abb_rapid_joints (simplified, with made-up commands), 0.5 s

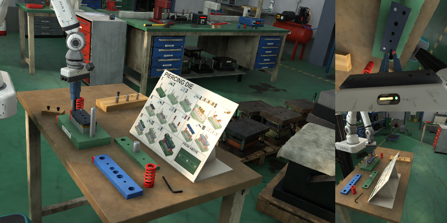R joints 15 19 140 0 21 -133, 387 -88 140, 1 0 -100, -88 -48 0, 11. Torso joints 608. Base. Camera 40 -1427 652, 47 80 -37, 88 -46 11
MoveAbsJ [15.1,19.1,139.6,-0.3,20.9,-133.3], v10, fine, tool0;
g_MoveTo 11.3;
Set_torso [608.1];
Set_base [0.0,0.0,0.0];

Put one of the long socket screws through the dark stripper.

MoveAbsJ [15.1,20.3,139.6,-0.3,19.6,-133.3], v20, fine, tool0;
g_MoveTo 0.0;
Set_base [-0.1,0.0,0.0];
